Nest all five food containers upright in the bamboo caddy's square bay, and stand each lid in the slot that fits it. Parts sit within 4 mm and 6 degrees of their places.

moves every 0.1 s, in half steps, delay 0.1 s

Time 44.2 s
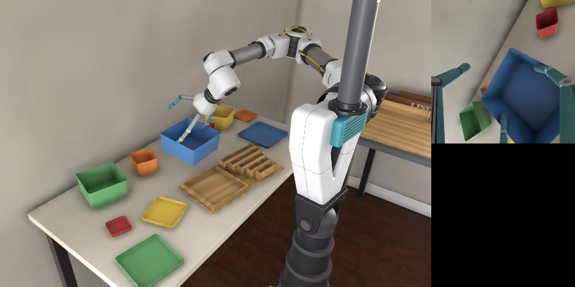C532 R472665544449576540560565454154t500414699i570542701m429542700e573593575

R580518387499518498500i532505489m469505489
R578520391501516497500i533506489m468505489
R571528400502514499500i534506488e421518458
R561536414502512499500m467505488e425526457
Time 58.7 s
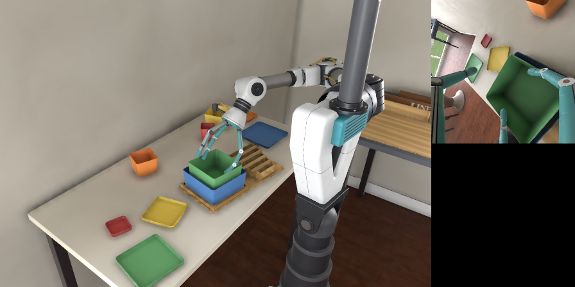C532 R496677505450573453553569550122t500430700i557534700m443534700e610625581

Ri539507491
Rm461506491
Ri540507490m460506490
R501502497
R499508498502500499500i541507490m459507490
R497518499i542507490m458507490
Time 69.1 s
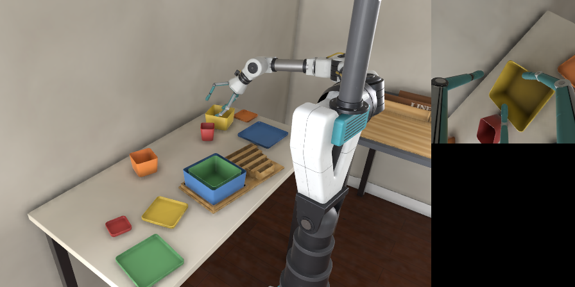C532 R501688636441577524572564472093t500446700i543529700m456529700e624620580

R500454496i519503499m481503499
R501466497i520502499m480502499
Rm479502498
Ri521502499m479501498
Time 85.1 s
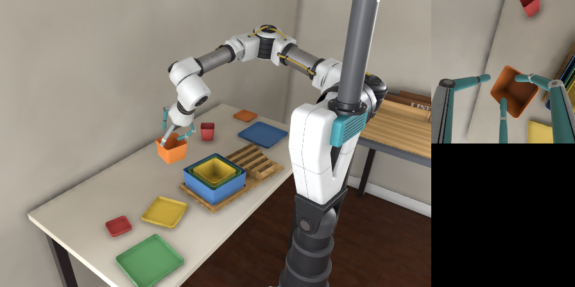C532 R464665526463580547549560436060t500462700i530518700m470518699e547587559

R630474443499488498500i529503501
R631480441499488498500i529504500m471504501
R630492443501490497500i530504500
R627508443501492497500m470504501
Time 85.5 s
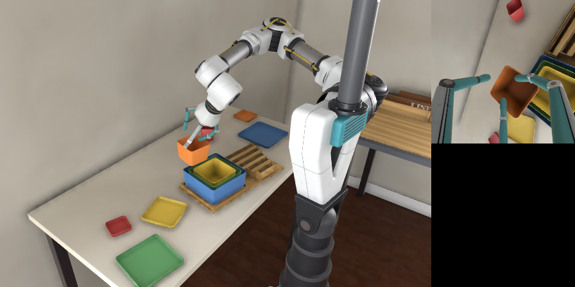C532 R485662517460580544553559440060t500462700i530518700m470518699e553583562

R605532452501494497500i531504499m469504500e500510504
R568562469i532504499e488528500
R534578483m468504500
R513578491i533505499
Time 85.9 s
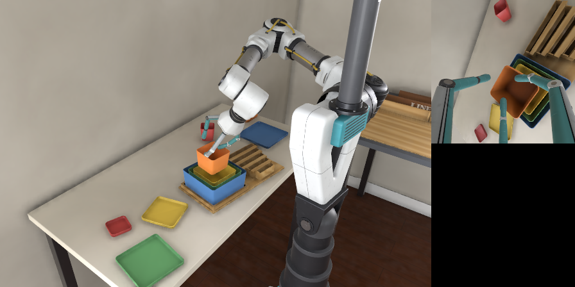C532 R497668512459580543555559441060t500462700i530518700m469518699e552584562

R504560495i534505499m467505500
R502542496500498500500
R501526497i535506500m466505500
hold
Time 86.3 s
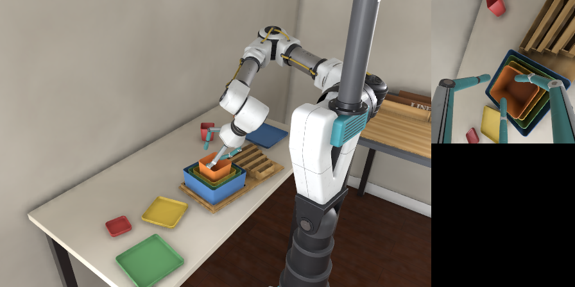C532 R498678512459581543556559442060t500462700i530518699m469518700e549592562

R500504496500500500500i536506499m465505499
Ri537506499
Rm464506499
Ri538506499m463506499
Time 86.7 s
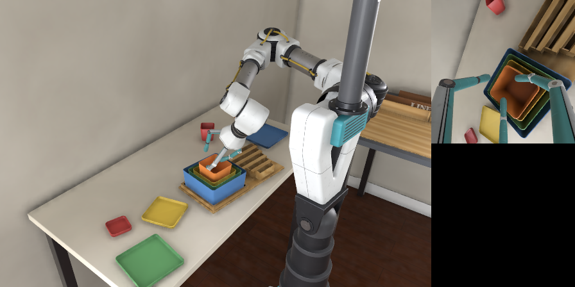C532 R498679511459581543556559441060t500462700i531518699m470518699e549592562

hold
R499502498i539507499m462506499
R499508498m461507499
R497518499499502498500i540507499
R497526499498502497500i541507499m460507499
R497530499
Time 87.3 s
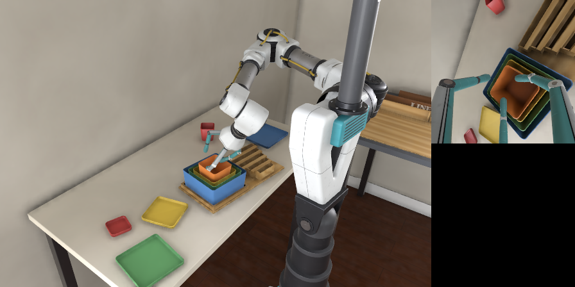C532 R498681512460581542556559441060t500462700i531519699m470518699e549594562

R499528498i542507499m459507499
R499522498m458507498
R501516497i543508498
R501510497m457508498
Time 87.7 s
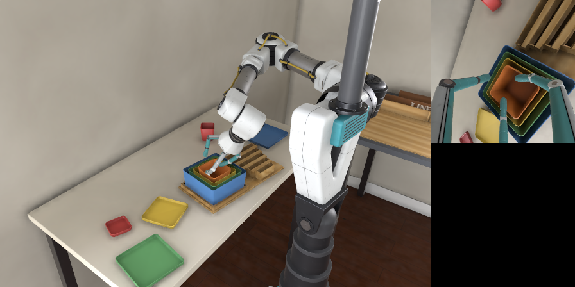C532 R498685512461582542556558440060t500462700i531519699m470518699e549597562

Ri544508498
Rm456508498
Ri545508498m455509498
hold
Ri546509498m454509498
Rm453509498
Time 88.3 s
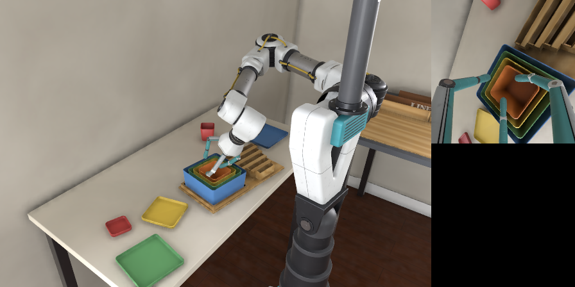C532 R498686512461582542556557440060t500462700i531519699m470518699e549597562

Rt500506499i509499501m491500501
Rt500506500i500498501m500498501
Rt500501500i501500500m499500500
Rt500508499i488493498m512494498
Rt500519495i475486493m525486493
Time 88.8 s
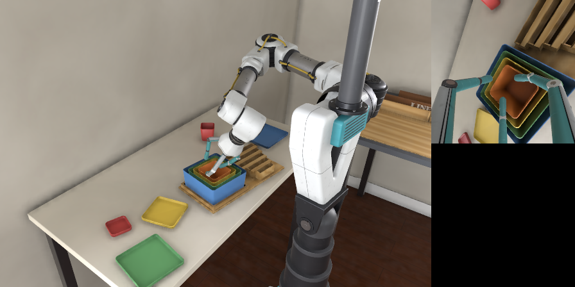C532 R498686512461582542556557440055t500466700i530517700m470516699e549598562

Rt500526492i468482489m532482489
Rt500492502i509506503m491505503
hold
Ri520512506
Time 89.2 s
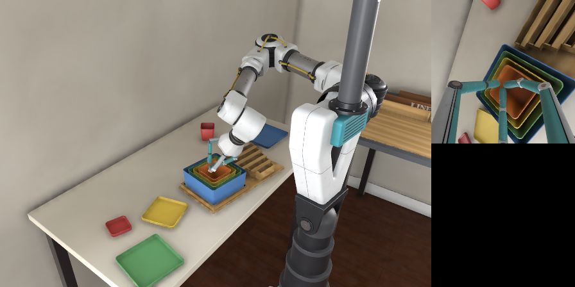C532 R498686512461582542556557440038t500472699i521512699m479512699e548598562

Rm493504501
hold
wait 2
R500480496t500506500i495497500m506497500e503482498
R500462500500502500500t500512500i490494500m511494500
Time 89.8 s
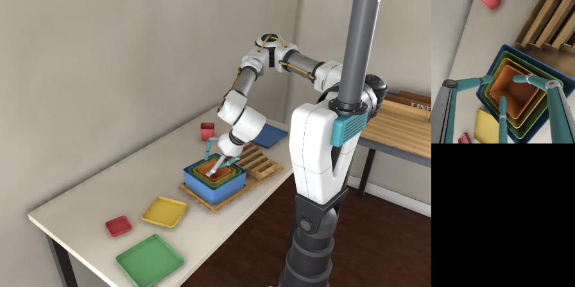C532 R498686512461582542556557440050t500468700i527516700m473516700e548598562

R498444523500506500500t500513500i489494500m511494500
R496440553499512498500t500512500i489494500m511494500
R491446591496520498500t500505498i494496498m507496498
R488460619496526498500t500516494i481489492m520489492
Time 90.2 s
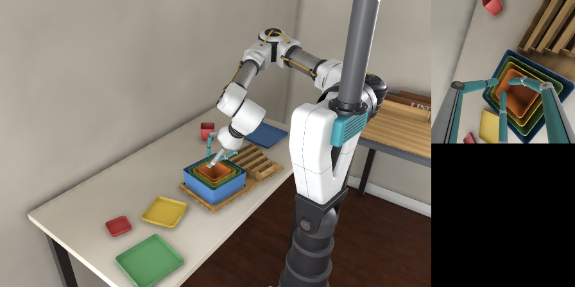C532 R498679515462582543555557439022t500483700i515509700m485509700e552592564

R487472636494530499500t500501500i499499500m501499500e603490553
R487482643493534497500t500509498i489494497m511494496e598494546
R485488644493536497500t500495503i506504503m494504503
R486494646493538497500
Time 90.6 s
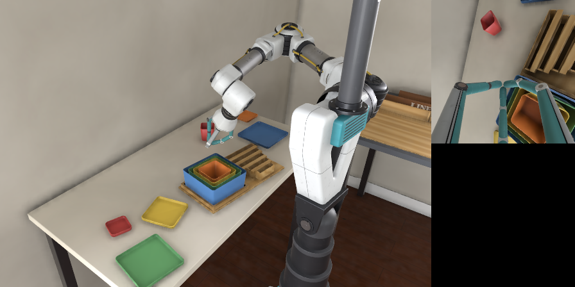C532 R496674538471584546544554428000t500493697i505503697m495502697e570590574

R486500646493540497500
R486502646493542497500i502501501
R486506646494540499500
R486508646494540499500e529514512
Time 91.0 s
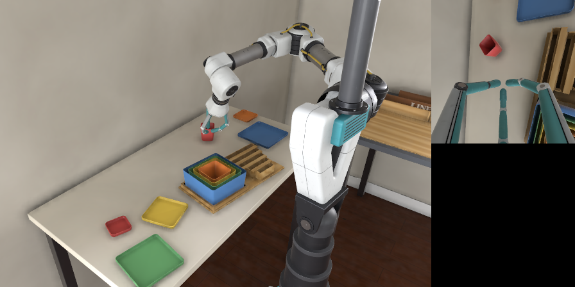C532 R495674559482586547530550419013t500487699i511506699m489506699e577592576

R486514646494538499500
R488518645494536499500
R488522633496532498500
R490528618497526499500
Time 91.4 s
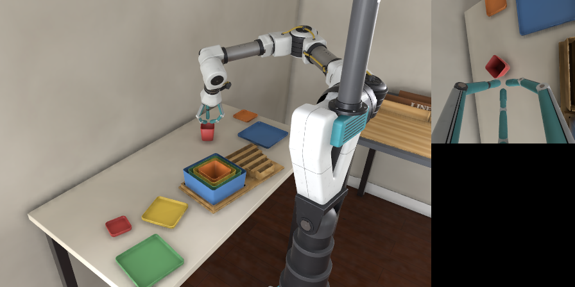C532 R493677582493588546512547412013t500487699i511506699m489506699e580594578

R491532591499518498500
R494534565500514500500
R498530537
R499524517
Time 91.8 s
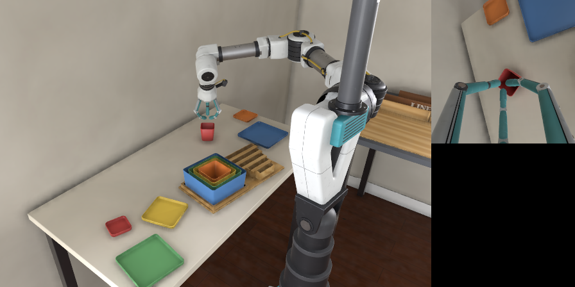C532 R492682599500589545502545411013t500487699i511506699m489506699e579598578

R500514504
R500506500
R499500498500500500500
hold
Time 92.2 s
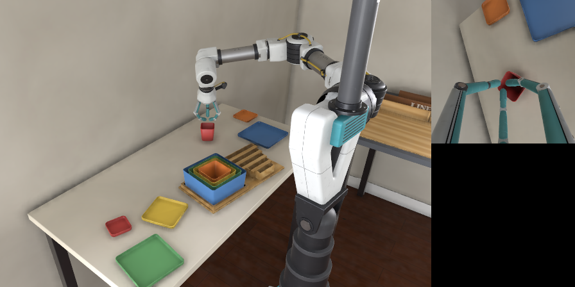C532 R492685602500589545500545411013t500487699i511506699m489506699e578600578

hold
hold
R501504497
R501514497
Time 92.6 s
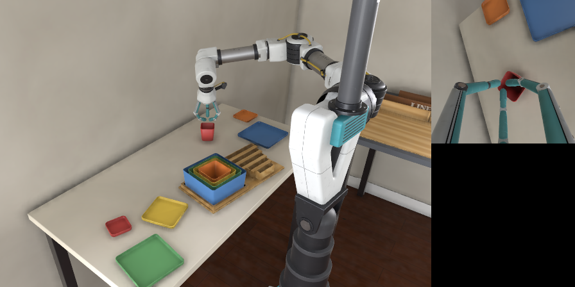C532 R492686602500589545500545411013t500487699i511506699m489506699e578601578

R501524497
R500530496
R500530496
R500526496
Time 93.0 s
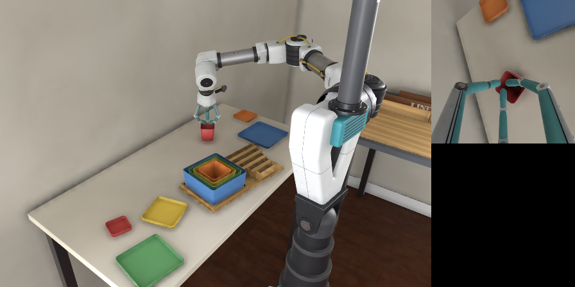C532 R492690602500589545500545411013t500487699i511506699m489506699e578602578

R501520497
R501514497
hold
hold
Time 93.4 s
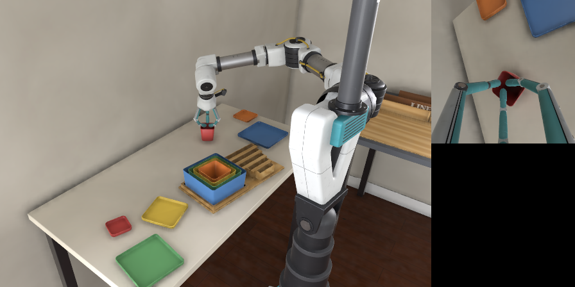C532 R492693602500589545500545411013t500487699i511506699m489506699e577604578

hold
hold
Rt500494500i505503500m494503500
Rt500489500i509505500m490505500
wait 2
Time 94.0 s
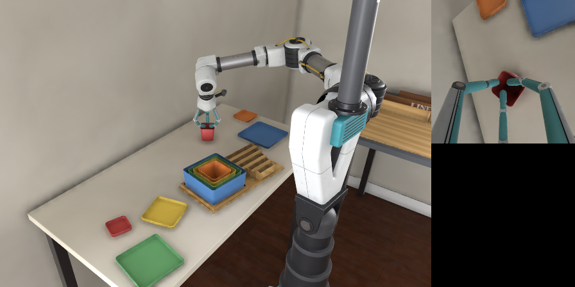C532 R492693602500589545500545411023t500481699i515509699m485509699e577605578

Ri505503501m495503501
Ri505503501
Ri506504502m494503502
Rm493504502
R501494497i507504502
R501488497i508504502m492504502
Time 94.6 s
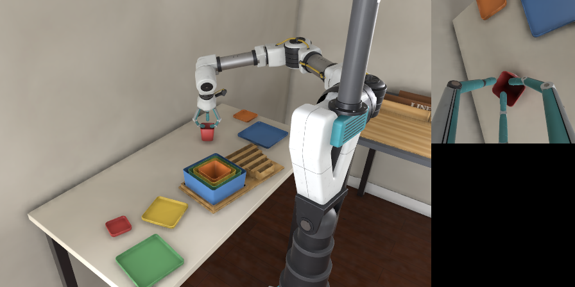C532 R492693602500589545500545411030t500476699i517511699m483511699e577604578

R501474497
R501460497i509502502m491503502
R501452497i510501502
R501456497m490501502
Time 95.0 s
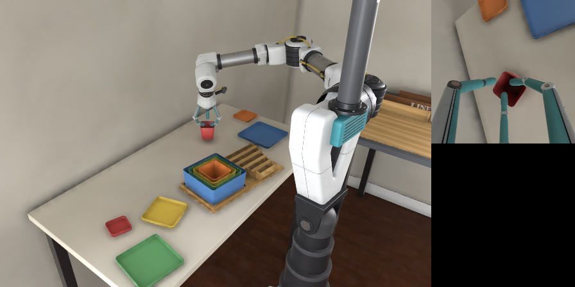C532 R492690602500589545500545411032t500476699i517513699m483513699e578603578

R498468497i511501501m489501502
R498480497m488501502
Ri512501501m488500502e499490498
Rm487500502
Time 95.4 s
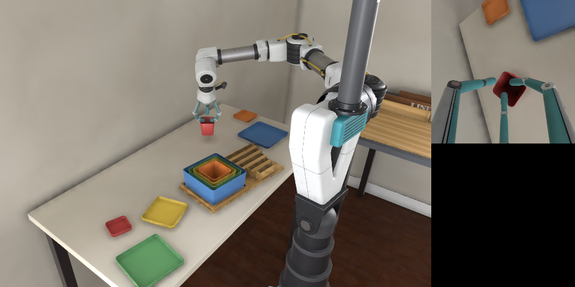C532 R492685602500589545500545411031t500476699i517513699m483513699e578601578

R501496497i513500502
Ri514501503m486501502
Ri515501503m486501502
Ri516501503m485501502
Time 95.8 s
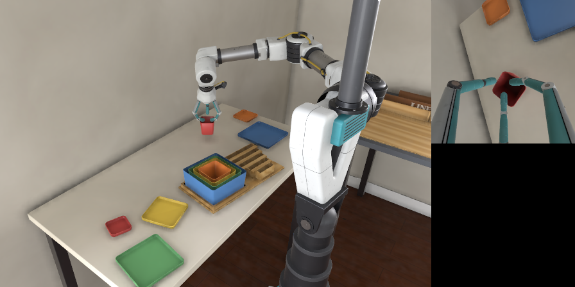C532 R492685602500589545500545411031t500476699i517512699m483512699e578599578

hold
R500488493i517501502m484501502
R500474486500498500500m483501502
R502458466500494500500i518501503
R506446439500488500500m482501503
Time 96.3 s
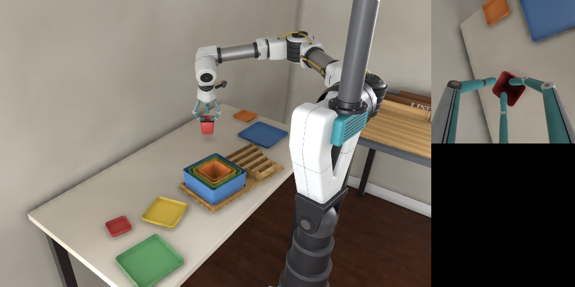C532 R492683601500589545500545411030t500476699i517511699m483511699e578599578

R510444408500480500500i519502503m481501503
R513444383500474500500i520502503m480502503
R515448367500470500500
R515452360500468500500i521502503m479502503
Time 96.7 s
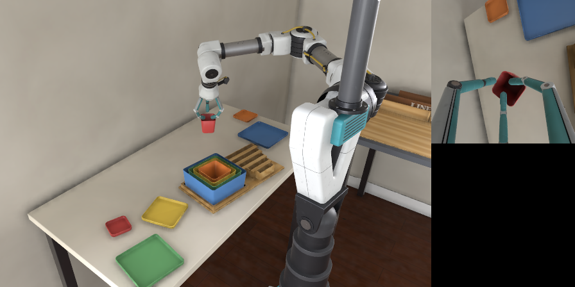C532 R493675587495589545510545411030t500476699i517511699m483511699e581594578

R516456357500464500500
R515460356499462498500i522503503m478503503e497474495
R515464353499462498500m477503503e487470491
R515468353499462498500i523503503
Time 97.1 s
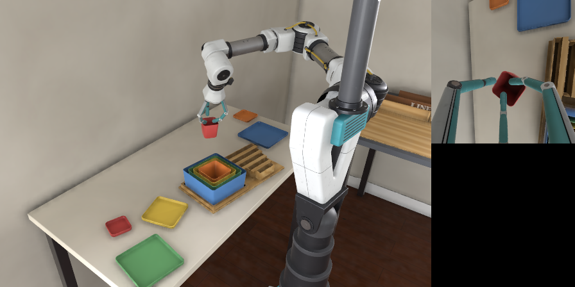C532 R494668565486589543527545415030t500476699i517511699m483511699e581590577

R515472353499462498500i524503503m476503503
R515474353500462500500m475503503
R515478353500462500500i525503503
R515482353498464501500m474504503
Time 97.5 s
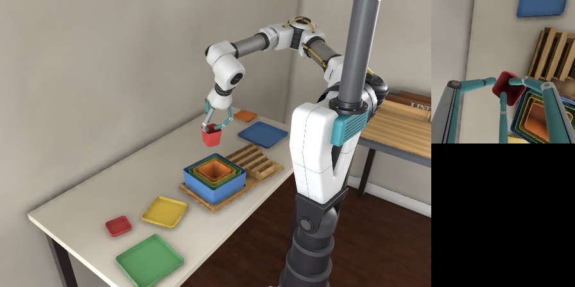C532 R496664542477589539544546423030t500476699i517511699m483511699e576586575

R514492351497466499500i526504503m473504504e435480465
R515504353499470498500i527504503e423488461
R513528375499476498500m472504503e422504460
R508558416500484500500i528504503m472504503e441526474
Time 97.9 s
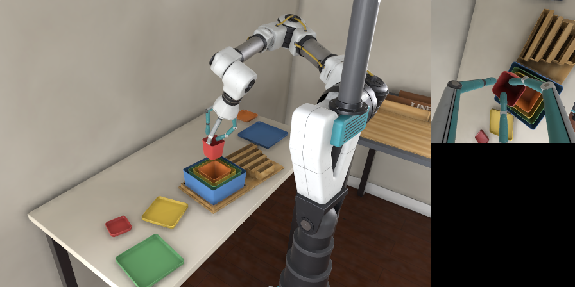C532 R498663518470589534557545432030t500476699i517511699m483511699e565583569

R505578456i529504503m471504503
R503580482m470504503
R502564492i530504503
R500544496i531504503m469504503
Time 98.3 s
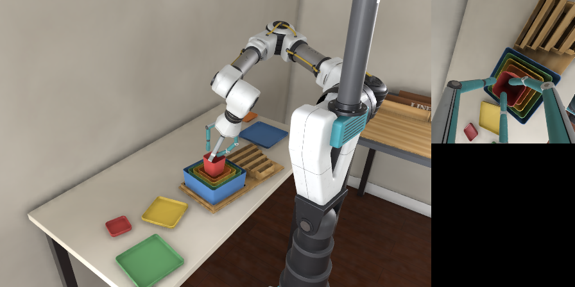C532 R499674511469589533561545435030t500476699i517511699m483511699e556587566

R501528497
Ri532505503m468505503
R501504497m467505503
Ri533505503
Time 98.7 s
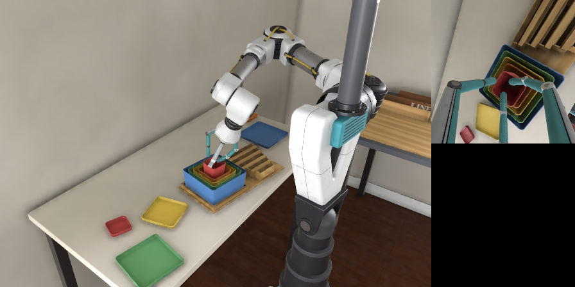C532 R499679511469589533561545435030t500476699i517511699m483511699e555591566

Ri534505503m466505503
hold
Ri535505503m465505503
R501502497i536505503m464505503
R501510497
R501520497499498498500i537506503m463506503
R502528499
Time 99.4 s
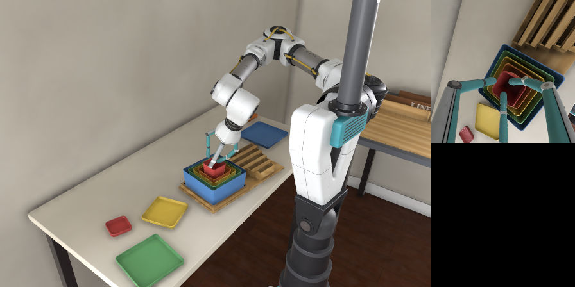C532 R499680511469589533561545435030t500476699i517511699m483511699e555592566

R502532499i538506503m462506502
R502530499i539506503m461506502
R501524497
R501518497i540506503m460506503
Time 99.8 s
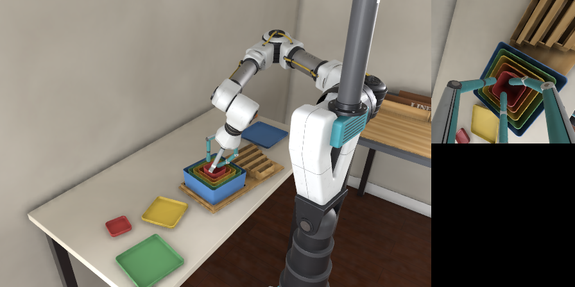C532 R499685511469590532562544435030t500476699i517511699m483511699e554595566

R501512497
Ri541506503m459506502
Ri542507503m458507502
hold
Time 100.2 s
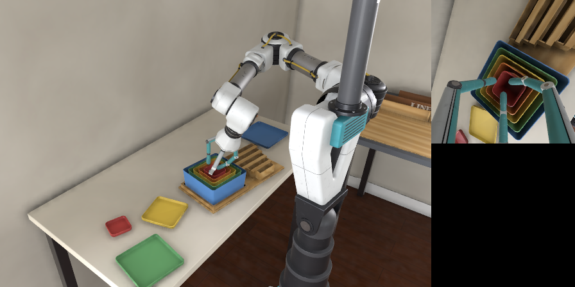C532 R499687511469590532562544435030t500476699i517511699m483511699e554597566

Ri543508503m457507502
Rm456507502
Ri544508502m456508502
Rt500505500i509500503m491500503
Ri501498501m499498501
Rt500505500i498498501m502498501
Rt500504499i495498499m505498499
Rt500513496i483491494m517491494
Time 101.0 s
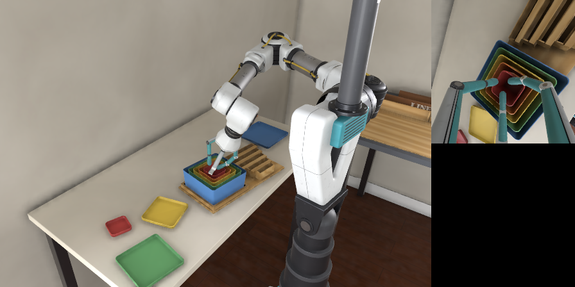C532 R499687511469590532562544435024t500482699i517508700m483509700e554597566

Rt500521492i473485488m527485488
Rt500497502i504503502m496502502
Ri510507504
hold
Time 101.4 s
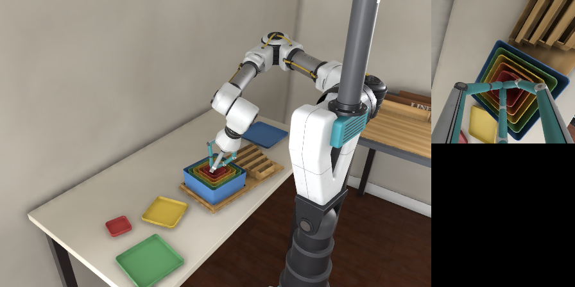C532 R499687511469590532562544435000t500492696i505502696m495502696e554597566

hold
Rt500499500m499501500
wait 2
R501488497
R501476497
